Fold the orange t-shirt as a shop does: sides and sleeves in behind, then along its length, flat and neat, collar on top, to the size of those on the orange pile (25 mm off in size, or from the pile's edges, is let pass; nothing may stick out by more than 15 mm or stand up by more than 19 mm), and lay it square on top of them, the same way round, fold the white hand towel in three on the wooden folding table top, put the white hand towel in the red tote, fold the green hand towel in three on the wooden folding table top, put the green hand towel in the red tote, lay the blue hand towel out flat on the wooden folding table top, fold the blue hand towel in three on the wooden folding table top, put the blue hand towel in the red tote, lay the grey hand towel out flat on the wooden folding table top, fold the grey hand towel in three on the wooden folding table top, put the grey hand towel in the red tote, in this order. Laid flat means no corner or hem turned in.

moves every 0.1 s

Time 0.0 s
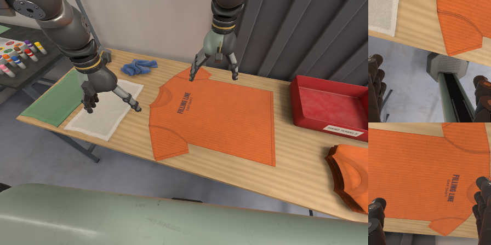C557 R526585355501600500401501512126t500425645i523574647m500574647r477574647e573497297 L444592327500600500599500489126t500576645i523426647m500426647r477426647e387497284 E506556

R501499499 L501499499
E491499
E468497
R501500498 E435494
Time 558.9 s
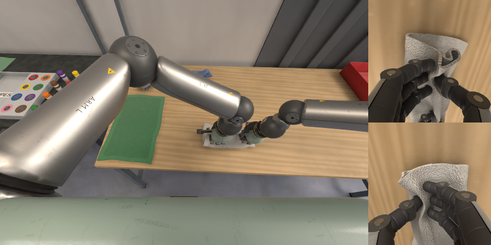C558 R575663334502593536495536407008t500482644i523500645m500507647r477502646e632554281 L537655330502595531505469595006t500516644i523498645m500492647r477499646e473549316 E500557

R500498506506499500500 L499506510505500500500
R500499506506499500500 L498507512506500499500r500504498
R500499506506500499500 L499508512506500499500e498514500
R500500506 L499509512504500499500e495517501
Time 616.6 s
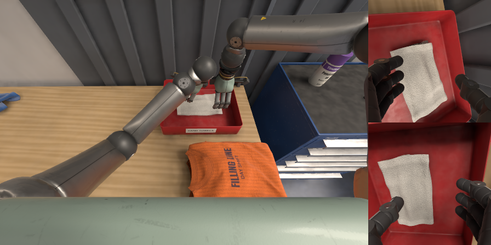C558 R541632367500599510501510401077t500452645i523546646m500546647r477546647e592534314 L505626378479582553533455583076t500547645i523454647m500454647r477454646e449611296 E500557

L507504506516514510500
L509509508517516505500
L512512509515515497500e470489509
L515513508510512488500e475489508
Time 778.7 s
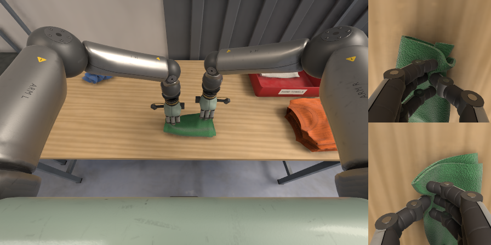C558 R528656360500600501498501400002t500493643i523505644m500513647r477505645e577546320 L487659355500600500502500600001t500510645i523502644m500491648r477505644e434547322 E500557

R500484499 L500485501i500502499
R500484499 L500484501
R500484498 L500485500
R499484498 L500485500
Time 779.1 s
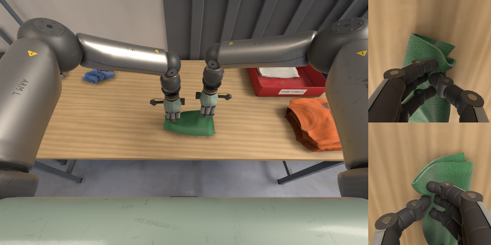C558 R528649360500600500498500400002t500493643i523505644m500513647r477505645e578542319 L487652356500600500502500600001t500510645i523502644m500491648r477505644e433543322 E500557

R500484498 L500485500
R500485499 L500485501
R499487499 L500488500
R499491498e499493499 L500491500
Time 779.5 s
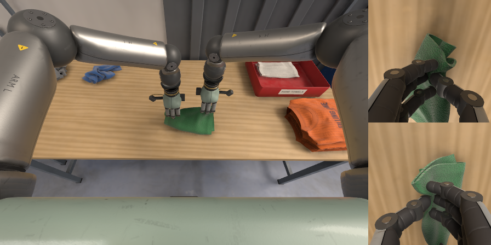C558 R527643360500600500498500400002t500493643i523505644m500513647r477505645e579539319 L488647357500600500502500600001t500509645i523502644m500491648r477505644e432540321 E500557

R500495498
L499498499
hold
R500499499500499501500
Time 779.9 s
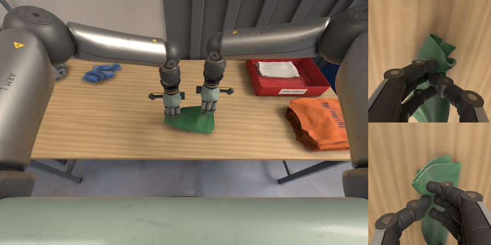C558 R528641360500600500498500400002t500493643i523505644m500513647r477505645e579536318 L487645357500600500501500600001t500509645i523502644m500491648r477505644e432539321 E500557

hold
R500499499500500500500
hold
hold
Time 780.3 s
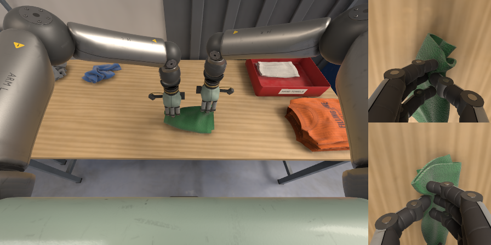C558 R528641360500600500499500400002t500493643i523505644m500513647r477505645e579537318 L487645357500600500501500600001t500509645i523502644m500491648r477505644e432539321 E500557

hold
hold
Le505496500
Le507489499
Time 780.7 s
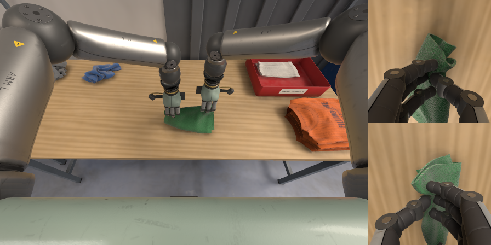C558 R528641360500600500499500400002t500493643i523505644m500513647r477505645e580537318 L487645357500600500501500600001t500509645i523502644m500491648r477505644e432538321 E500557

L500498499500500499500e508488499
R500494499 L500494500e505491499
R499488500 L500489502e501494499
R499483501 L499485503e500495499
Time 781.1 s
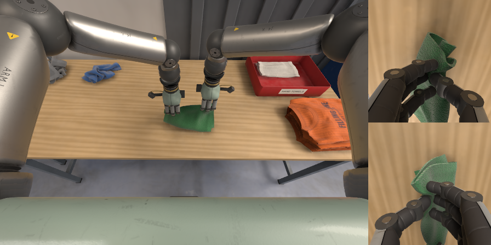C558 R527638361500600500499500400002t500493643i523505644m500513647r477505645e580535318 L487642358501600500501500600001t500509645i523502644m500491648r477505644e433533320 E500557

R499480502 L499481504e501494499
R499478502 L500479504
R500478502 L500479504
R500477503 L500478505
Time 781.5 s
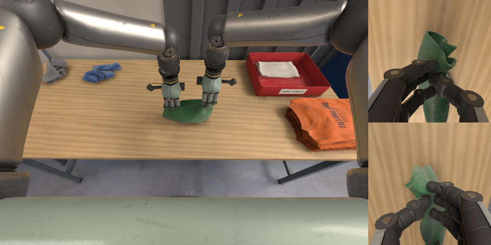C558 R527629362500600500499500400002t500493643i523505644m500513647r477505645e580530317 L488633360501600500501500600001t500509645i523502644m500491648r477505644e433529320 E500557

R499477502 L500478505
R499476503 L500478505
R499477503 L501478506
R500477505500501499500 L500479507
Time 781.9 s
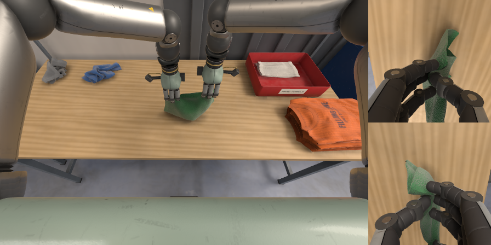C558 R527620364500600500499500400002t500493643i523505644m500513647r477505645e579525316 L488625363501600500501500600001t500509645i523503643m500491648r477505644e434524318 E500557

R500479506e489486498 L500480508
R499479508e486482497 L500480510
R500479509e487484497 L499480511
R500479510e488489498 L499480511
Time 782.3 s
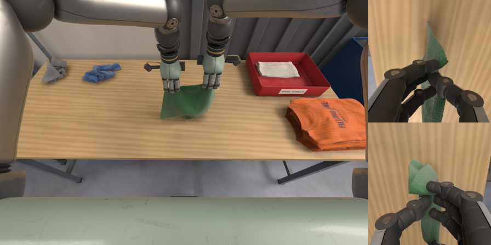C558 R527611367500600500498500400002t500493643i523505644m500513647r477505645e575518314 L488617367501600500501500600001t500509645i523504643m500491648r477505644e436520317 E500557

R500480511 L500481511
R500481511 L500481512
R500480511 L500481512
R500479510501499500500 L500481512
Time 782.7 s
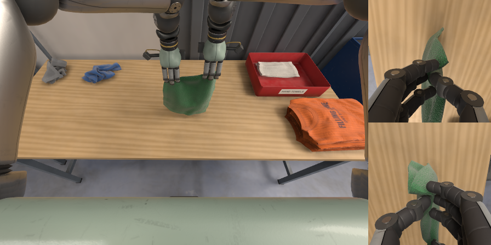C558 R527602373500600500498500400002t500493643i523505644m500513647r477505645e570515314 L488608373501600500502500600001t500509645i523504643m500491648r477505644e440517316 E500557

R500480510e483492498 L499481511
R500481510e480489497 L499481511
R499482509e479492498 L500483510
R500483508 L499485508
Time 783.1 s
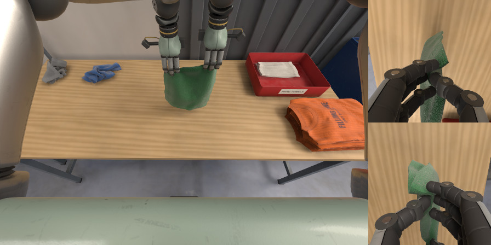C558 R527594378500600500499500400002t500493643i523505644m500513647r477505645e564510312 L488600379501600500501500600001t500509645i523504643m500491648r477505644e446515315 E500557

R500486506 L499487507e517497497
R500491503 L500492504
L500496500
hold
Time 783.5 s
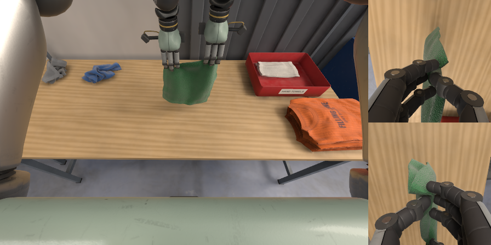C558 R527591380500600500499500400002t500493643i523505644m500513647r477505645e560509312 L488597381501600500501500600001t500509645i523504643m500491648r477505644e450513314 E500557

hold
L499500498
hold
hold
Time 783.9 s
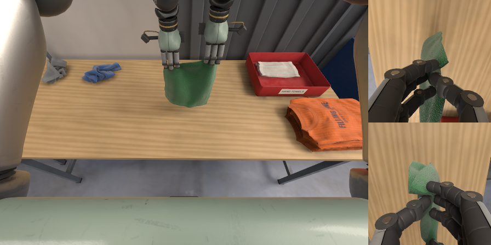C558 R527591380500600500499500400002t500493643i523505644m500513647r477505645e561509312 L488597381501600500501500600001t500509645i523504643m500491648r477505644e450513314 E500557

L499500497
hold
hold
hold
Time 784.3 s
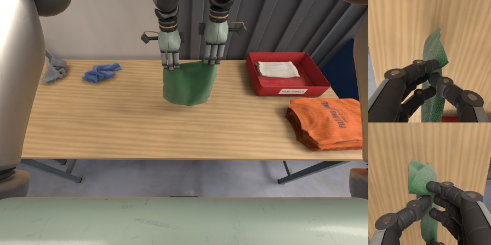C558 R527591380500600500499500400002t500493643i523505644m500513647r477505645e561509312 L488598380501600500501500600001t500509645i523504643m500491648r477505644e449513314 E500557

hold
hold
hold
hold
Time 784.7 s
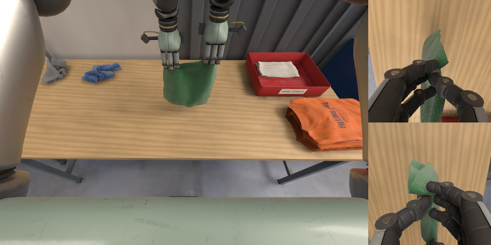C558 R527591380500600500499500400002t500493643i523505644m500513647r477505645e560509312 L488597380501600500501500600001t500509645i523504643m500491648r477505644e449513314 E500557

hold
hold
hold
hold
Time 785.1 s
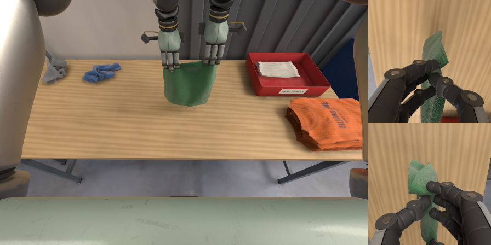C558 R527591380500600500499500400002t500493643i523505644m500513647r477505645e561509312 L488597380501600500501500600001t500509645i523504643m500491648r477505644e449513314 E500557

hold
hold
hold
hold
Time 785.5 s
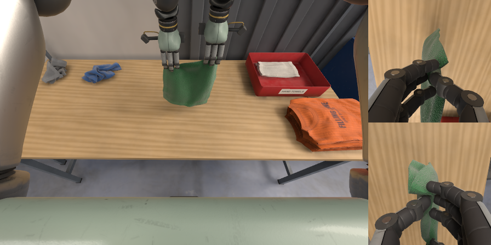C558 R527591380500600500499500400002t500493643i523505644m500513647r477505645e561509312 L488597380501600500501500600001t500509645i523504643m500491648r477505644e449513314 E500557

hold
hold
hold
hold
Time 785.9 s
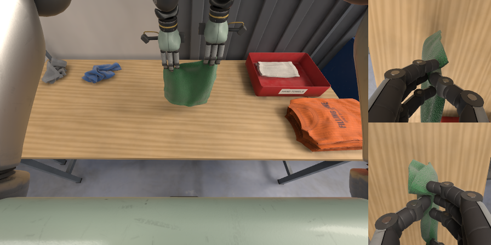C558 R527591380500600500499500400002t500493643i523505644m500513647r477505645e561509312 L488597380501600500501500600001t500509645i523504643m500491648r477505644e449513314 E500557

hold
hold
R500504500 L499504500
R500510503 L500509503
R501516506 L500516506500500501500
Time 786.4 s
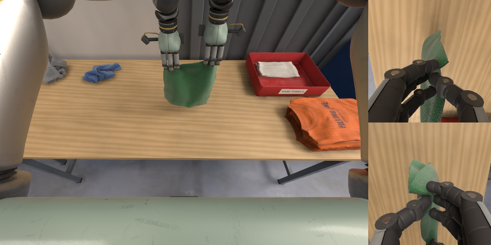C558 R527593381500600500499500400002t500493643i523505644m500513647r477505645e560511313 L488599381501600500501500600001t500509645i523504643m500491648r477505644e450515315 E500557

R501519506 L501520506
R500521500 L501520500
R500520493 L500519493
R500518486 L499518486501499500500
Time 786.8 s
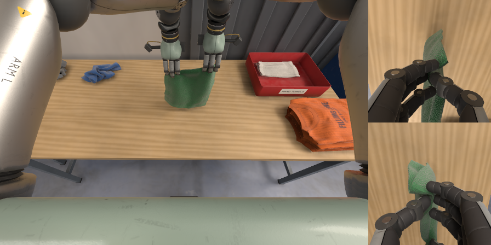C558 R527603382500600500499500400002t500493643i523505644m500513647r477505645e561515314 L488608382500600500501500600001t500509645i523504643m500491648r477505644e451520316 E500557

R500516483 L499517483
R499517482501501501500 L499516483501500500500
R499517482 L499516483502500500500
R500517482502500500500 L500516483
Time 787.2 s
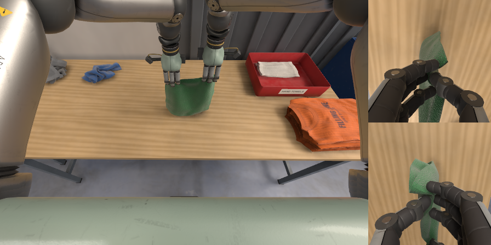C558 R527610375500600501498501400002t500493643i523505644m500513647r477505645e570517315 L488616376499600502501498600001t500509645i523504643m500491648r477505644e443521318 E500557

R500517481 L500516483501500499500
R500517481501500500500 L500515482
R499517482501500500500 L499515482502500500500
R499516482 L499516483
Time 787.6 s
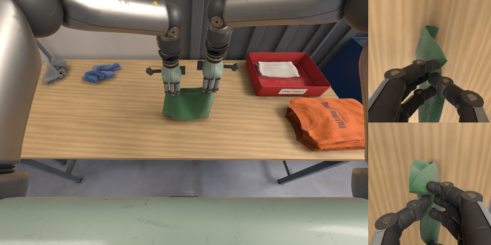C558 R527618368500600503498503400002t500493643i523505644m500513647r477505645e576520315 L488623369500600504501496600001t500509645i523504643m500491648r477505644e437523318 E500557

R500516482502500500500 L499516483501500500500
R500517482 L500516483501500500500
R500517482501500501500 L500515484502500500500
R499517482501500501500e505507501 L500515483
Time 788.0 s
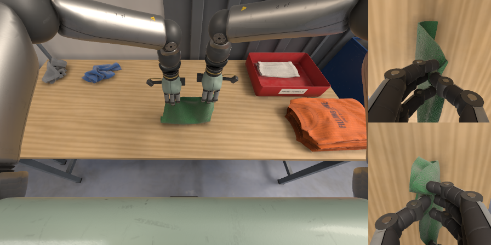C558 R527625361500600505498505400002t500493643i523505644m500513647r477505645e581523315 L488630363500600505501495600001t500509645i523504643m500491648r477505644e433526319 E500557

R500517482502500500500 L499515483501500500500
R499517482 L499515483
R499517481501500500500 L500516483502500500500
R500516482501500500500 L500516483e497506501
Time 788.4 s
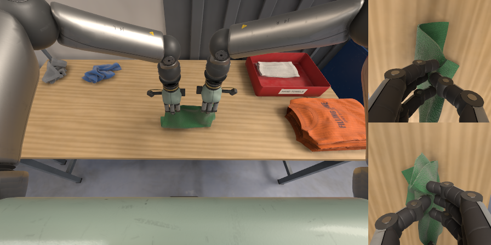C558 R527634353500600507498507400002t500493643i523505644m500513647r477505645e583526315 L488638356500600508501492600001t500509645i523504643m500491648r477505644e431530320 E500557

R500516482501500500500 L499516483501500500500e499506501
R500517482502500500500 L499515484501500500500
R500517482 L499516483502500500500
R499517482502500500500 L500515484502500499500
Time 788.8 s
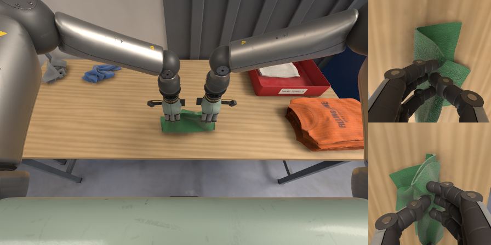C558 R527641346500600510498510400002t500493643i523505644m500513647r477505645e585530315 L488645349500600510501490600001t500509645i523504643m500491648r477505644e430532320 E500557

R499517482502500500500 L500514485502500499500
R499517482502500500500 L499513485503500500500
R500517481502500500500 L499514485
R500516482503500500500e496510503 L500514485502500500500
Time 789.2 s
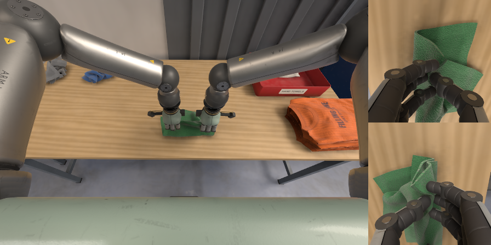C558 R527649338500599513498513401002t500493643i523505644m500512647r477505645e586535316 L488652343500599513501487599001t500509645i523504643m500491648r477505644e429536321 E500557

R500517482503500500500e495510503 L500514485503500500500
R499517482503500500500 L500514485503500500500
R499517482502500500500 L500513485502500500500
R500517482502500500500 L499513486502500500500
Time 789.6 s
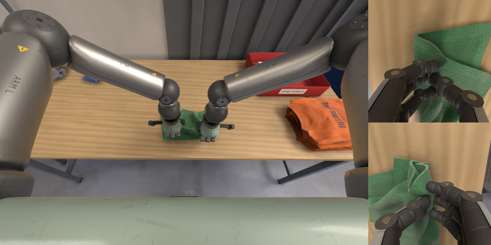C558 R526657331500599517498517401002t500493643i523505644m500512647r477505645e584540318 L488658337500599517501483599001t500509645i523504643m500491648r477505644e430541321 E500557

R500516482502500500500 L499514486503500500500
R499513485502500500500 L500511488
R500509490502500500500e500513501 L500507490501500500500
R500504494e502511501 L500503495501500500500
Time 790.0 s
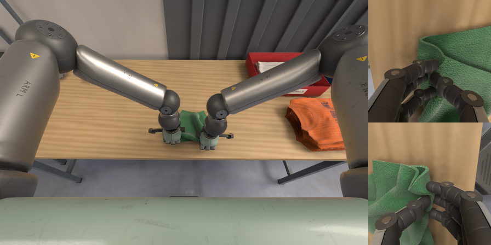C558 R526663326500598519498519402002t500493643i523505644m500512647r477505645e583546318 L488663333500598519501481598001t500509645i523504643m500491648r477505644e431544322 E500557

R500501497
hold
hold
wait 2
R499499500
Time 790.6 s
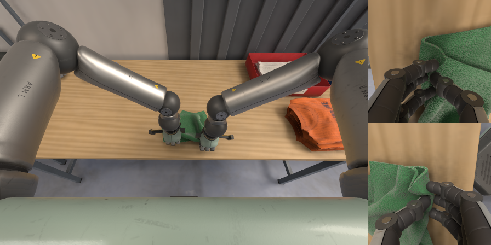C558 R526664325500598520498520402002t500493643i523505644m500512647r477505645e584547318 L488664332500598520501480598001t500509645i523504643m500491648r477505644e431545322 E500557

L499499500
hold
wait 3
Rt500506497i500501500m500492497r500501500 Lt500488494i500498501m500511496r500499500
Rt500494500i500510502m500502499r500510502 Lt500501498i500485503m500499498r500486503
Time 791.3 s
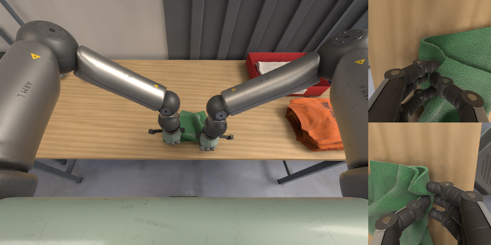C558 R526663325500598520498520402002t500493643i523505644m500512647r477505645e584547318 L487663332500598520501480598001t500509645i523504643m500491648r477505644e431545322 E500557

R500499500t500481501i500519502m500513499r500519502 Lt500516500i500472504m500486499r500474503
Rt500477502i500519502m500517500r500522502 Lt500521500i500478502m500486498r500471502
Ri500516501m500514500 Lt500521500i500482500m500483499
Lt500512500i500489500r500487500
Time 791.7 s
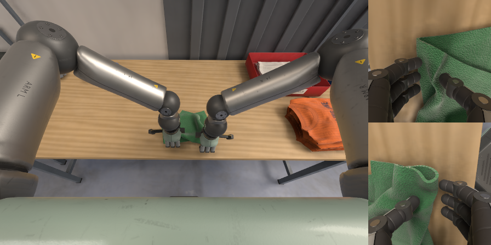C558 R526663325500598520498520402035t500474645i523524647m500527647r477526647e584547318 L487664332500598520501480598031t500526645i523479647m500477646r477477647e431545322 E500557

Lt500505500m500494500
Rt500498500 Li500496500
hold
hold
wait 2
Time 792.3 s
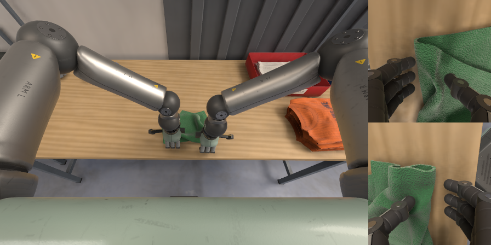C558 R526663325500598520498520402042t500469645i523529647m500529646r477529647e584547318 L487664332500598520501480598042t500531645i523471647m500471646r477471647e431545322 E500557

R500493496 L499493497
R501487494499500499500 L498486495499500500500
R503482496497500499500 L497482496497500500500
R505481500495500500500 L495481499495500499500e490485497
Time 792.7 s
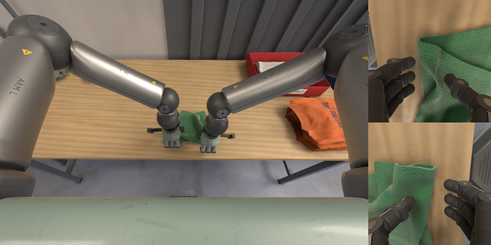C558 R527660324501598519499519402042t500469645i523529647m500529646r477529647e585543318 L487660331500598519501481598042t500531645i523471647m500471646r477471647e429541321 E500557

R508482506495500500500 L491482504495500500500
R511483511496500500500 L489483508496500500500
R513485515496500500500 L487485511496500500500
R514486517496500500500 L485486512496500500500
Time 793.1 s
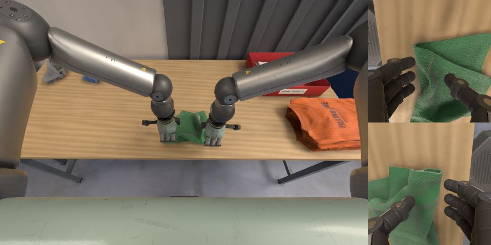C558 R531652328500599511498511401043t500469645i523529647m500529646r477529647e591538315 L482652334500599511501489599042t500531645i523471647m500471646r477471647e423535320 E500557

R514486518497500500500 L485486513497500500500
R514485519497500500500 L485486513497500500500
R514485518497500500500e506489495 L485486513496500500500
R514486518496500500500 L485486513496500500500
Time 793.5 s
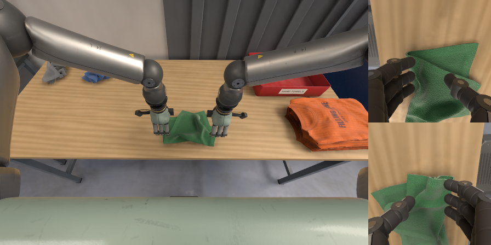C558 R538646337500600506498506400043t500469645i523529647m500529646r477529647e596533312 L476646340500600506501494600042t500531645i523471647m500471646r477471647e417531317 E500557

R514486518496500500500 L485486513497501500500
R514487518497500500500 L485487514497500500500
R513488518498500500500 L485488515497500500500
R512489518 L485488516
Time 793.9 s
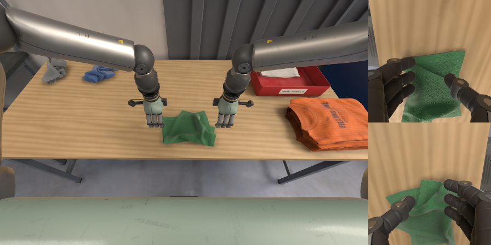C558 R543641344500600501498501400043t500469645i523529647m500529646r477529647e598530310 L470641346501600501501499600042t500531645i523471647m500471646r477471647e413528315 E500557

R512489518 L484489517
R512490518500500499500 L483491517
R511491518 L483491518
R511491518 L483491519e497504500
